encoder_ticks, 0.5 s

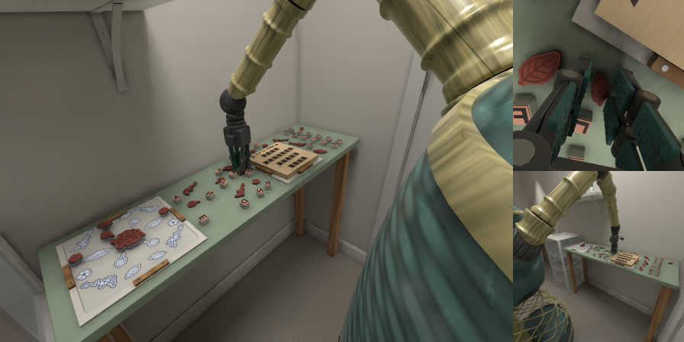R joints 137 18 6 99 -27 -41 90, 769 -312 35, 0 0 -100, -97 -23 0, 24. Torso joints 503. Base. Camera 158 164 453, 64 -58 -51, -70 -71 -8
3605,2251,2122,3176,1743,1583,3071,24,503,0,0,2048

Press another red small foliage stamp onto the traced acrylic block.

3601,2250,2119,3181,1743,1593,3071,29,504,0,0,2048
